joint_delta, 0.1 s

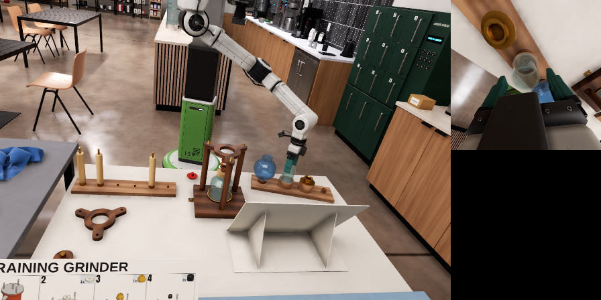R joints -114 63 102 51 -74 -65 -10, 414 541 131, 0 -1 -100, 92 -39 0, 83. Torso joints 602. Base. Camera 1677 271 818, -88 -3 -47, -11 98 15

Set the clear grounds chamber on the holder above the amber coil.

R514482493463505517518500 B500500500
